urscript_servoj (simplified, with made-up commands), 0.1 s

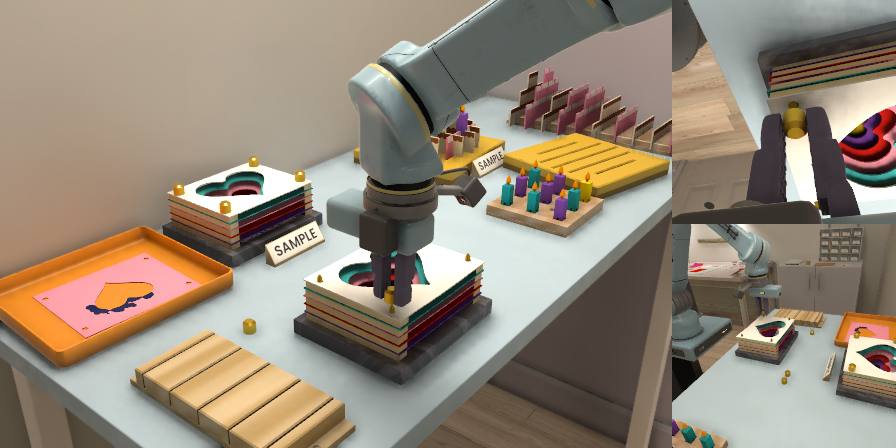R joints 1 22 -5 102 -15 65 -115, 534 -46 898, 0 0 -100, 100 -2 0, 14. Torso joints 366. Base. Camera 172 467 1264, 59 -69 -42, -76 -65 -2
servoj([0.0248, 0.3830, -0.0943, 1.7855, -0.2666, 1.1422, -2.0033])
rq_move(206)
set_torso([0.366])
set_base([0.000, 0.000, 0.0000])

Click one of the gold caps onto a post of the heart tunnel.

servoj([0.0256, 0.3888, -0.0932, 1.7944, -0.2606, 1.1246, -1.9984])
rq_move(255)
